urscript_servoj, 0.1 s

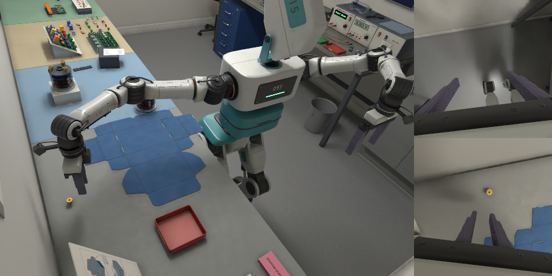R joints 75 107 -69 55 -90 98 -123, 149 -788 109, 1 0 -100, -95 32 -1, 34. L joints 123 29 -103 81 -63 97 -129, 490 155 235, 0 0 -100, 0 -100 0, 128. Torso joints 294. Base. Camera 845 -822 948, -59 44 -68, 50 86 11
servoj([1.3135, 1.8727, -1.1973, 0.9521, -1.5745, 1.7175, -2.1520]) # right
rq_move(188) # right
servoj([2.1394, 0.5036, -1.8045, 1.4167, -1.0911, 1.6996, -2.2549]) # left
rq_move(0) # left
set_torso([0.294])
set_base([0.000, 0.000, 0.0000])

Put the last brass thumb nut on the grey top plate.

servoj([1.2984, 1.8208, -1.2422, 0.7745, -1.5693, 1.6599, -2.4080]) # right
